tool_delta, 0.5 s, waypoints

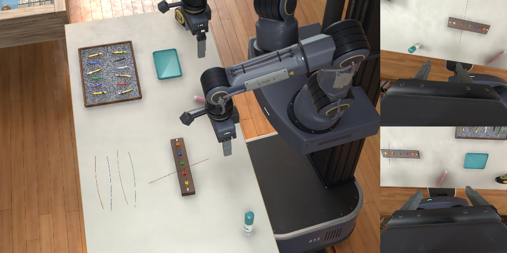R -15 1298 1331, 0 100 0, -30 0 95, 110. L 57 1340 995, 9 100 1, -26 1 96, 63. Camera 1585, -2 79 61, 100 2 0

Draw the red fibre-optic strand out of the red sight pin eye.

R500500500500500500500 L584572626501483508477
